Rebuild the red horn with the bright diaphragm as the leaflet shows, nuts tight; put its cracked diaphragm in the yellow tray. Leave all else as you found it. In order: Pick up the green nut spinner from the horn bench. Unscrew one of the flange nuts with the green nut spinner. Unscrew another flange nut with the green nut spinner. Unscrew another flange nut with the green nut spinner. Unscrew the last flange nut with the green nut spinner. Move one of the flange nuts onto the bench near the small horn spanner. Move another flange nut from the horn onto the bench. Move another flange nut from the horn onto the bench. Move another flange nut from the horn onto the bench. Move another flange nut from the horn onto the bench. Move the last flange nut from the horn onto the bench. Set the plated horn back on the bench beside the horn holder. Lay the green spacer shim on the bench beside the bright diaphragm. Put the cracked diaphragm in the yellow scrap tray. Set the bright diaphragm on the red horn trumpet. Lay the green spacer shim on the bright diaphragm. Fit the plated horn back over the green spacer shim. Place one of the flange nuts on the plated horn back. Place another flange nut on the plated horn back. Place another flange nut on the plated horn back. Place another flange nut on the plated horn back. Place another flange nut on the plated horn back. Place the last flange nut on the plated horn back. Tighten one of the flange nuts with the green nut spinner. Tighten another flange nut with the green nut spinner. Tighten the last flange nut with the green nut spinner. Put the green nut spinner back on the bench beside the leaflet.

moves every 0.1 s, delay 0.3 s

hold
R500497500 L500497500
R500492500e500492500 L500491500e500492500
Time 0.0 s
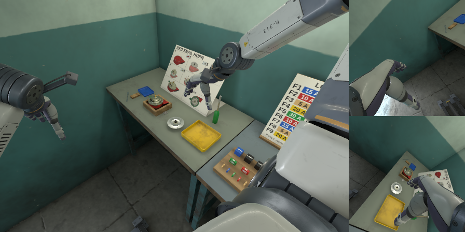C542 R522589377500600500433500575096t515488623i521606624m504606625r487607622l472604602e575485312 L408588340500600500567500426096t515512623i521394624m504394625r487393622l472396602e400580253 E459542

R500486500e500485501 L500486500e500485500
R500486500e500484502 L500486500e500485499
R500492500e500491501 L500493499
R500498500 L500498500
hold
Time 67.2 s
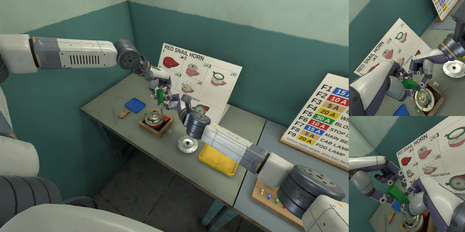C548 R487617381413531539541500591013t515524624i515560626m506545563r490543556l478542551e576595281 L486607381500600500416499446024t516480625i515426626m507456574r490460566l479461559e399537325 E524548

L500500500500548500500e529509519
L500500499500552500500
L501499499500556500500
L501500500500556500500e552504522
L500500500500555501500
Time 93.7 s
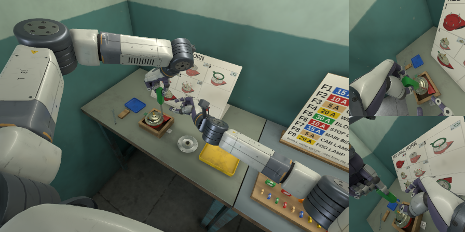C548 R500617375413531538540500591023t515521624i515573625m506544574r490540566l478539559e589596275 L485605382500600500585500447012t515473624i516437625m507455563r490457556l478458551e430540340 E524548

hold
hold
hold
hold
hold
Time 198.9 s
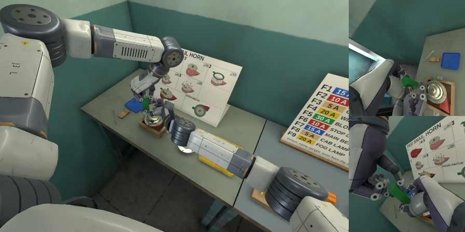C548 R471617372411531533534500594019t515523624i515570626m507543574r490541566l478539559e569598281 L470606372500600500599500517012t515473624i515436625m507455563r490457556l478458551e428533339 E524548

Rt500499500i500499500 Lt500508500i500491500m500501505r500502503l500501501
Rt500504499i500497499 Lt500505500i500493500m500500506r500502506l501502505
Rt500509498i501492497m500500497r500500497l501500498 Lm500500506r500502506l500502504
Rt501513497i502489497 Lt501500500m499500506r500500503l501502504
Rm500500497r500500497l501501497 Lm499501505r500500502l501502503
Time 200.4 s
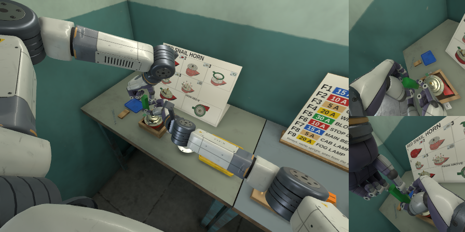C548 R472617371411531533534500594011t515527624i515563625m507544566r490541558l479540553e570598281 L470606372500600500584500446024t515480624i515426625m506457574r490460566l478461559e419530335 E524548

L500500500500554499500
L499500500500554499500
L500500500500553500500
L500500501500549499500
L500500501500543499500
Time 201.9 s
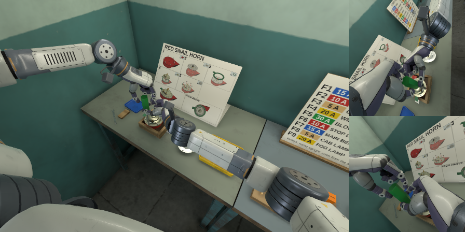C548 R472617371411531533534500594011t515527624i515563625m506544563r490542557l478542551e570598281 L471606372499600500400499492024t515480624i515426625m506457574r490460566l478461559e388543316 E524548

L500500500500556500500
L500500499500555500500e543500526
L499501499500555501500
L499500500501556501500e543495520
L499501501501555501500
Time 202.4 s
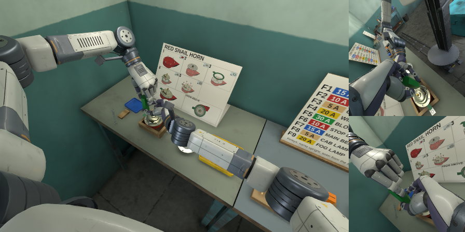C548 R472617371411531533534500594011t515527624i515563625m506544563r490542557l478542551e570598281 L471606371501600500436501577024t515480624i515426625m506457574r490460566l478461559e406543330 E524548

L499499501501555501500e531494511
L499500500500544502500
L499500500500524502500
hold
L499500501
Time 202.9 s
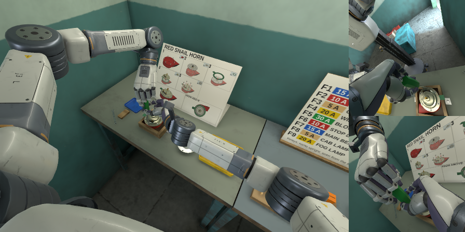C548 R472617371411531533534500594011t515527624i515563625m506544563r490542557l478542551e570598281 L471606371501600500527500596024t515480624i515426625m506457574r490460566l478461559e424542339 E524548

hold
hold
hold
Rt501506499i501494499 Lt500495500i500505500
Rt501500500i500499500
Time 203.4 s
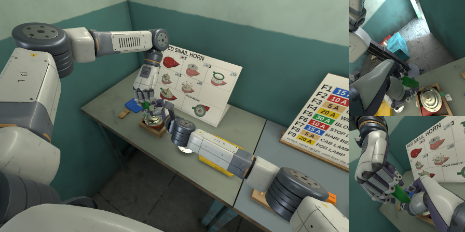C548 R472617371411531533534500594011t515527624i515563625m506544563r490542557l478542551e570598281 L471606371500600500538500592024t515480624i515426625m506457574r490460566l478461559e428541340 E524548

Rt500498500i500502500 Li500505500
Rt500496500i500504500 Lt500496500i500505500
Rt500494500i500508500m500500502r500499502l500499501 Li500505500
Ri500507500m500497504r500499504l500500503 Lt500496500i500505500
Rt500498500m500498507l500499504 Lt500496500i500505500
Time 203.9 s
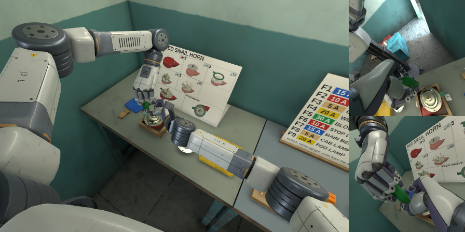C548 R472617371411531533534500594014t515525624i515565625m506544563r490542557l478542551e570598281 L471606371500600500538500592017t515476624i515431626m506457574r490460566l478461559e428541340 E524548

Rm500499507r500499506 Lt500499500i500502500
Rm500501506l501497504 Lt500495499i501506498m500500499r500500499
Rm500501504r500499504l501498503 Lt500490497i501511496m500500497r500500497l501500497
Rl501499503 Lt501487496i502513496
Rr500500502 Li501511497m500500497r500500497
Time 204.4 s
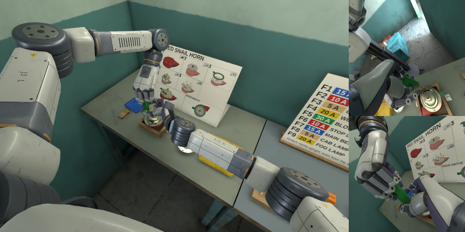C548 R472617371411531533534500594022t515521624i515573625m506542571r490541563l478540555e570598281 L471606372500600500538500592013t515473625i515435626m506457574r490460566l478461559e427541340 E524548

Lt501487497i501512497m500500497r500500497l501500498
Rl500500501 Lm500500497l501500498
Li502513496m500500497r500500497l500500498
Lm500500497l500500498
L500500500500495500500m500500497r500499497l500500498
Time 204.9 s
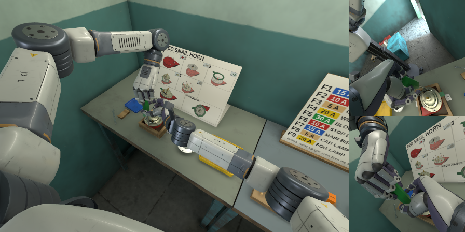C548 R472617371411531533534500594022t515521624i515573625m506543574r490540566l479539559e570598281 L471606371500600500538500592011t515472624i515436625m506456570r490460561l479461556e427541340 E524548

L500500500500485500500
L500500500500472499500i502512497m500500497r500499498l500499498e488500496
L500500501501458499500
L499500501501449500500
L499500500500445500500m500499499r499499499l500499499e463503485
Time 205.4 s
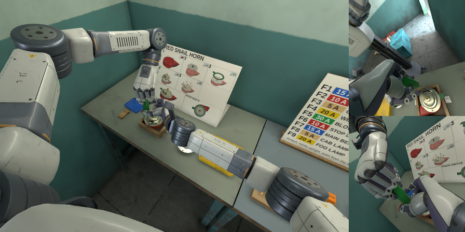C548 R472617371411531533534500594022t515521624i515573625m506543574r490540566l479539560e570598281 L471606371499600500525500597011t515472624i515437625m506456565r490459558l479461553e426542340 E524548

L500500500500445499500
L500500500500445499500
L500500500500445499500r500498499l500499500e456500473
L500500501500444500500
L500500500501445500500
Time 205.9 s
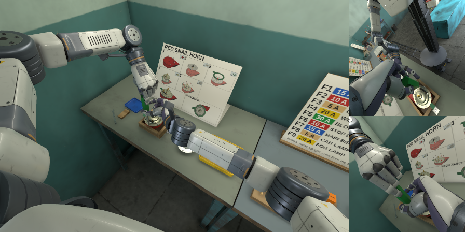C548 R472617371411531533534500594022t515521624i515573625m506543574r490540566l479539560e570598281 L471606372499600500439500579011t515472624i515436626m506455563r490458556l478459551e412543334 E524548

L500501500501448499500
L500500499501451499500e472497472
L500500499501456500500
R500500501 L500500500501460500500
L500501500500462500500
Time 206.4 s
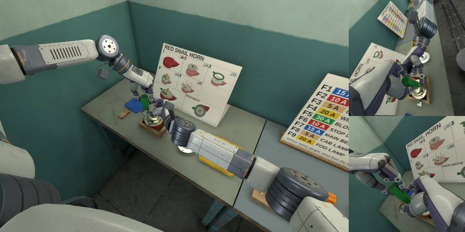C547 R472617371411531533534500594022t515521624i515573625m506543574r490540566l479539560e570598281 L471606372500600499400500495011t515472624i515436626m506455563r490457556l478458551e392544319 E524548

L500501500500463500500t503487496e493505493
L500500500500463500500
L500500500500461500500
L500500500500459500500
L500500501501456500500
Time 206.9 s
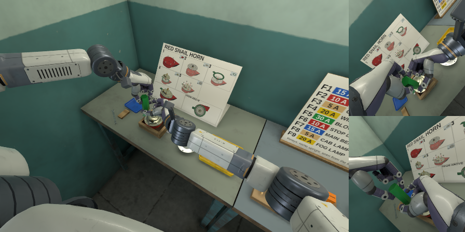C547 R472617372411531533534500594022t515521624i515573625m506543574r490540566l479539560e570598281 L470606372500600500426500432011t515472624i515436626m506455563r490457556l478458551e385543312 E524548

L500500501501451500500
L501500501500447500500
L501500500500445500500e541489535
L501500501500444500500
L500500500499445501500e547493531
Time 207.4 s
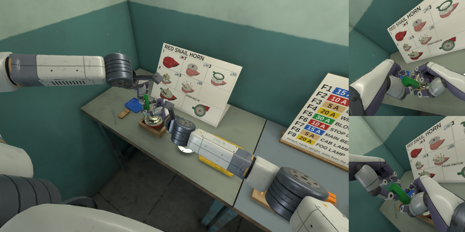C547 R472617372411531533534500594022t515521624i515573625m506543574r490540566l479539560e570598281 L470606372500600500495500400011t516472624i515436626m506455563r490457556l478458551e390543317 E524548

L500500500499444501500
L500500499499444501500e542500522
L501500499499444500500e543491518
L501500499499444500500e540482513
L501500500499447500500e535481509
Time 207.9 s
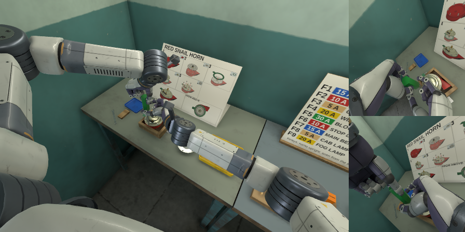C548 R471617371411531533534500594022t515521624i515573625m506543574r490540566l479539560e569598281 L470606372500600501580500440011t516472624i515436626m506455563r490457556l478458551e411539333 E524548

L501500500499465500500e522485504
L500500501500485500500
Lt501487497
hold
hold
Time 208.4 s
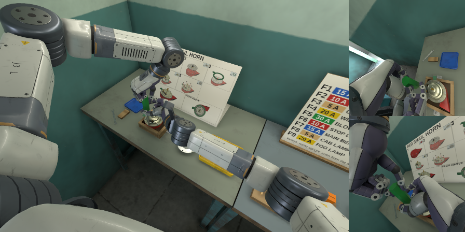C548 R471617371411531533534500594022t515521624i515573625m506543574r490540566l479539560e569598281 L470606372500600500599500516011t516472624i515436626m506455563r490457556l478458551e428533339 E524548

L501500500
Rt500505500i500495500 Lt500493498i501507498
R500500501 Lt500499500i500501500
Rt500505500i500495500 Lt500502500i500498500
Rt500504500i500495500 Lt500504500i500496500
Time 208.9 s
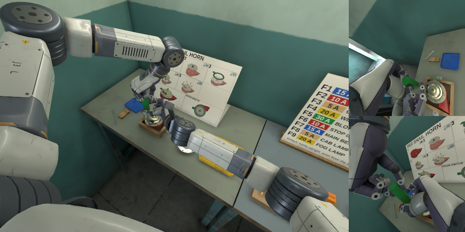C548 R471617371411531533534500594022t515521624i515573625m506543574r490540566l479539560e569598281 L471606372500600500598500517011t516472624i515436626m506455563r490457556l478458551e429532339 E524548

Rt500504500i500495500 Lt500508500i500490500m500500502r500501502l500501501
Rt500504500i500495500 Lm500501506r500502504l500502504
Rt500502499i500497499 Lt500504500i500495500m500502507r500504505l501503504
Rt500507498i500493498m500500499r500500498l500501499 Lm500501507r500501506l501501505
Rt500512497i501489497m500500497r500500497l501500497 Lm500500505r500500504
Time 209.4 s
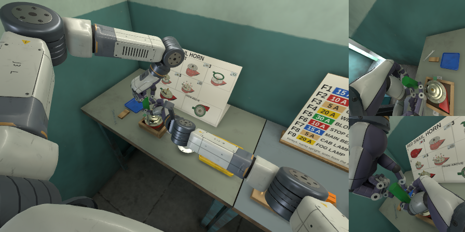C548 R472617372411531533534500594012t515527625i516566626m506543574r490540566l479539560e569598281 L471606372500600500599500517022t516478624i515428626m506455564r490457557l478459551e429532339 E524548

Rt501513496i502488496l501500497 Lm500499504r500499503l500500503
Rt501513496i502487496m500500497r500500497l501501497 Lr500500502
Rm500500497r500500497l501500497 Lm500500501r500500502l500500502
Rt501513497m500500497r500500497l500500498 L500500500500505500500
Rm500500497r500500497l500500498 L500500500500514500500r500501501l501500501
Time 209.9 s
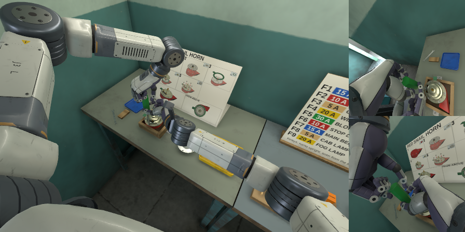C548 R471617372411531533534500594010t515528624i516564625m506543571r490540563l479539557e569598281 L471606372500600500599500517025t516481624i515426626m506456573r490459564l478461558e429532339 E524548

L500500500500527500500
Rm500500497r500501497l500501498 L500500500500542500500
R501500499 L500499500500552500500e474492489
L500499500500556500500
Rm500501498r499501499l500501499 L500500499500557500500
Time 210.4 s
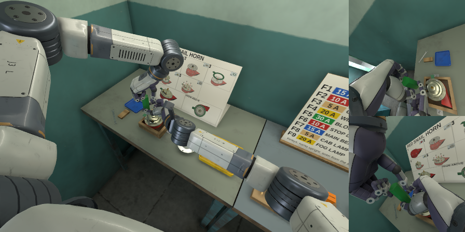C548 R471617372411531533534500594010t515528624i515564625m506543567r491540559l479540553e569598281 L471607372500600500599500490025t516481624i515426626m506457574r490460566l479461559e427532338 E524548

L500501499500557500500e451513477
L500500500499556500500e449522473
Rm500501499r500501499l500501499 L500500501500556499500
L500500500500555499500
L500500499500552499500
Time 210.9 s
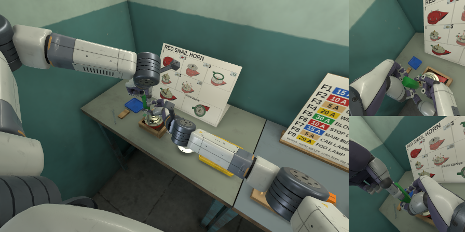C547 R472617372411531533534500594011t515528624i515564625m506544563r490541557l478541552e570598281 L471606372500600500545500411025t516481624i515426626m506457574r490460566l479461559e408532330 E524548

L500500500500549499500
L500500501500544499500
L500500501500540499500
L500500501500538499500
L499500501500537500500
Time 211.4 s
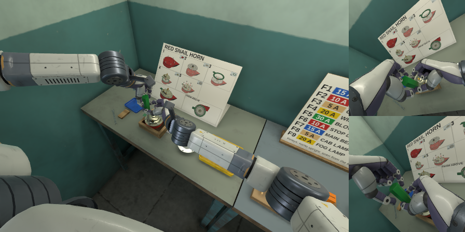C547 R472617372411531533534500594011t515528624i515564625m506545563r490542556l478542551e570598281 L471606372499600500455500410025t516481624i515426626m506457574r490460566l479461559e388541315 E524548

L499500501500537500500
L500500501500537500500e507504509
L501500500500541500500e511510514
L501500499500544500500
L501500499500548499500
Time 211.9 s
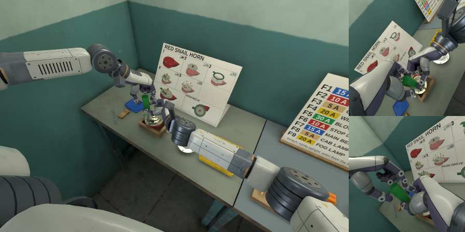C547 R472617372411531533534500594011t515528624i515564625m506545563r490542556l478542551e570598281 L471606372499600500410499457025t516481624i515426626m506457574r490460566l479461559e385543313 E524548

L500500500500553500500
L500500500500557500500
L501500500499557500500e544501532
L501500500499545500500
L500500500500524501500
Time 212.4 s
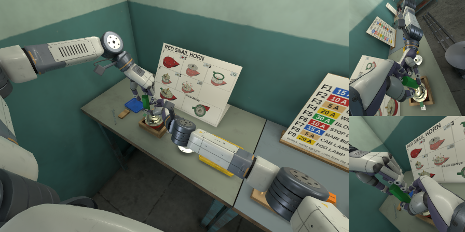C547 R472617372411531533534500594011t515528624i515564625m506545563r490542556l478542551e570598281 L471606372500600501408500539025t516481624i515426626m506457574r490460566l479461559e395546323 E524548

hold
hold
hold
Rt501510498i501491498r500501500 Lt500495500i500506500
Rt500503499i500497499
